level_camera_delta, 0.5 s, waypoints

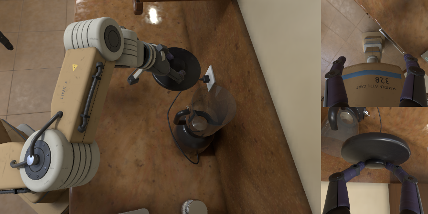R 88 534 364, 58 73 37, -53 -1 85, 44, tips 0 -29 145, 0 31 146. L -418 506 428, 0 100 0, 79 0 -61, 126, tips 0 75 146, 0 -74 147. Camera 969, 8 91 40, 100 -8 0

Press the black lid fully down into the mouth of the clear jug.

R596509427499524499485t500523492i500463486 L500500500
